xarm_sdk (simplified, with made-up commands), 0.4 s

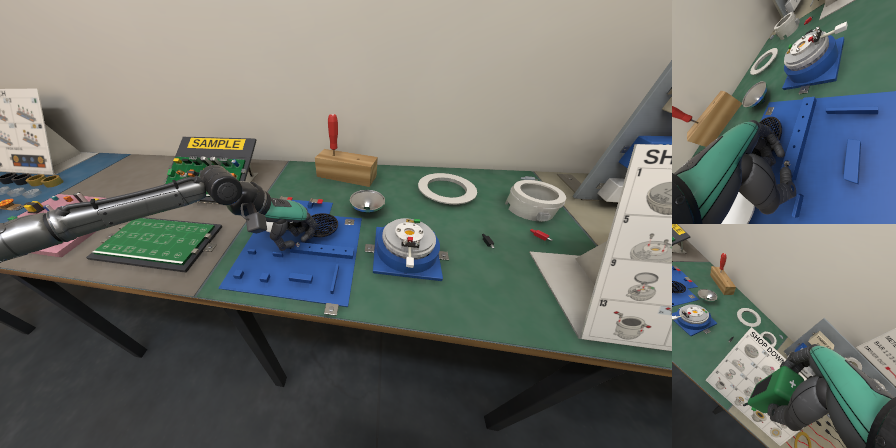R 405 -477 1195, 0 2 -100, 98 18 0, 37, tips 16 18 125, 24 70 125, 6 70 126, -10 43 56, -22 42 51. L 565 191 797, 0 0 -100, -70 72 0, 7, tips 17 -31 106, 18 -63 108, 7 -44 74, -10 -40 66, -21 -39 60. Base. Head 11 27. Camera 199 16 1198, 74 16 -66, 18 -98 -5
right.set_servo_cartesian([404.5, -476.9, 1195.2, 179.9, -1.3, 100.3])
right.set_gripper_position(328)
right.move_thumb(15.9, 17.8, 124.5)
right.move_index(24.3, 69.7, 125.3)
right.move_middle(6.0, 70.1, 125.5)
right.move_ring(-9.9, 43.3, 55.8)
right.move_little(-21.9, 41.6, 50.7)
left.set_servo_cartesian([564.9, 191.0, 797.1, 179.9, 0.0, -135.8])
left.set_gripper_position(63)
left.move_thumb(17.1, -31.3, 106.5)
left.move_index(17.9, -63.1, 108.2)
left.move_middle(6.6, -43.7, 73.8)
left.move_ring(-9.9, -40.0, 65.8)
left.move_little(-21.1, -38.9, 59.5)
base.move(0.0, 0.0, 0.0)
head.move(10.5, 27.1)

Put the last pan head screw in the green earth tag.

right.set_servo_cartesian([404.3, -476.6, 1196.3, 179.9, -1.3, 100.3])
right.set_gripper_position(199)
right.move_thumb(16.6, 35.1, 121.4)
right.move_index(22.8, 62.8, 124.2)
right.move_middle(5.3, 61.8, 122.7)
right.move_ring(-10.0, 43.5, 55.6)
right.move_little(-21.5, 41.2, 51.3)
left.set_servo_cartesian([564.4, 191.2, 797.1, 180.0, 0.0, -135.8])
left.set_gripper_position(0)
left.move_thumb(17.1, -36.3, 106.5)
left.move_index(17.9, -57.1, 108.2)
left.move_middle(6.6, -43.7, 73.7)
left.move_ring(-9.9, -39.9, 65.8)
left.move_little(-21.6, -38.8, 59.6)
head.move(10.4, 27.1)
